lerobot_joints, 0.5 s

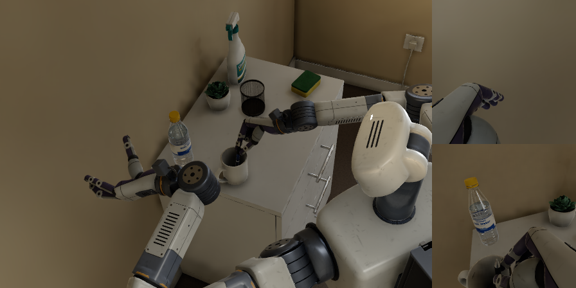R joints 71 27 -85 96 52 -34 85, 577 96 112, -13 71 -69, 98 19 2, 0, tips 13 36 125, 16 55 127, 6 44 69, -10 41 61, -21 40 55. L joints 39 103 -6 143 -136 101 13, 415 470 466, 97 24 4, 20 -88 43, 96, tips 15 12 123, 21 -106 124, 4 -106 125, -13 -107 122, -28 -104 102. Torso joints 589. Base. Camera -370 485 1360, 61 -20 -76, -42 -90 -9
{"right_j1.pos": 71.1, "right_j2.pos": 27.1, "right_j3.pos": -84.8, "right_j4.pos": 96.0, "right_j5.pos": 51.7, "right_j6.pos": -33.8, "right_j7.pos": 84.8, "right_grip.pos": 0, "right_thumb_x.pos": 13.5, "right_thumb_y.pos": 36.1, "right_thumb_z.pos": 125.1, "right_index_x.pos": 16.0, "right_index_y.pos": 55.2, "right_index_z.pos": 126.6, "right_middle_x.pos": 6.1, "right_middle_y.pos": 43.6, "right_middle_z.pos": 68.7, "right_ring_x.pos": -9.7, "right_ring_y.pos": 41.2, "right_ring_z.pos": 60.5, "right_little_x.pos": -21.1, "right_little_y.pos": 40.5, "right_little_z.pos": 55.1, "left_j1.pos": 38.9, "left_j2.pos": 102.6, "left_j3.pos": -6.4, "left_j4.pos": 142.9, "left_j5.pos": -135.9, "left_j6.pos": 101.0, "left_j7.pos": 13.0, "left_grip.pos": 100, "left_thumb_x.pos": 15.0, "left_thumb_y.pos": 12.0, "left_thumb_z.pos": 123.1, "left_index_x.pos": 21.1, "left_index_y.pos": -105.6, "left_index_z.pos": 124.2, "left_middle_x.pos": 4.0, "left_middle_y.pos": -106.2, "left_middle_z.pos": 125.3, "left_ring_x.pos": -12.6, "left_ring_y.pos": -106.9, "left_ring_z.pos": 121.5, "left_little_x.pos": -28.1, "left_little_y.pos": -104.4, "left_little_z.pos": 102.2, "t1.pos": 588.9, "forward.pos": 0.0, "left.pos": 0.0, "turn_left.pos": 0.0}

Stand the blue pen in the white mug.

{"right_j1.pos": 71.2, "right_j2.pos": 27.1, "right_j3.pos": -84.8, "right_j4.pos": 96.0, "right_j5.pos": 51.6, "right_j6.pos": -33.8, "right_j7.pos": 84.8, "right_grip.pos": 18, "right_thumb_x.pos": 14.1, "right_thumb_y.pos": 21.3, "right_thumb_z.pos": 124.4, "right_index_x.pos": 14.3, "right_index_y.pos": 72.9, "right_index_z.pos": 125.5, "right_middle_x.pos": 6.1, "right_middle_y.pos": 43.6, "right_middle_z.pos": 70.7, "right_ring_x.pos": -9.7, "right_ring_y.pos": 41.2, "right_ring_z.pos": 62.0, "right_little_x.pos": -21.1, "right_little_y.pos": 40.5, "right_little_z.pos": 56.6, "left_j1.pos": 38.9, "left_j2.pos": 102.6, "left_j3.pos": -6.4, "left_j4.pos": 142.9, "left_j5.pos": -135.9, "left_j6.pos": 101.0, "left_j7.pos": 13.0, "left_grip.pos": 100, "left_thumb_x.pos": 15.0, "left_thumb_y.pos": 12.0, "left_thumb_z.pos": 123.1, "left_index_x.pos": 21.1, "left_index_y.pos": -105.6, "left_index_z.pos": 124.2, "left_middle_x.pos": 4.0, "left_middle_y.pos": -106.2, "left_middle_z.pos": 125.3, "left_ring_x.pos": -12.6, "left_ring_y.pos": -106.9, "left_ring_z.pos": 121.5, "left_little_x.pos": -28.1, "left_little_y.pos": -104.4, "left_little_z.pos": 102.2, "t1.pos": 588.9, "forward.pos": 0.0, "left.pos": 0.0, "turn_left.pos": 0.0}
